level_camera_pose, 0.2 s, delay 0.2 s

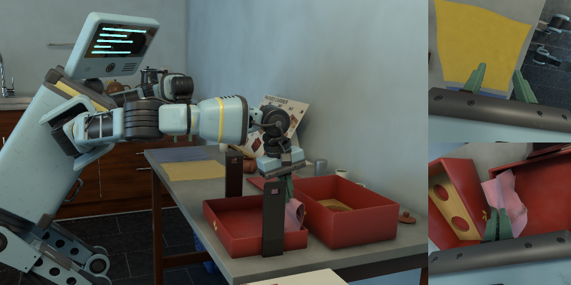R 192 366 990, 24 97 7, -93 25 -28, 3. L -120 337 1554, 0 100 1, -96 0 -29, 50. Base. Camera 479, 0 22 98, 100 -1 0
R548591497524597507407525472003 L470584638500600501404500471050 B500500500

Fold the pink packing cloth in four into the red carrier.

R542593496526596508408527473002
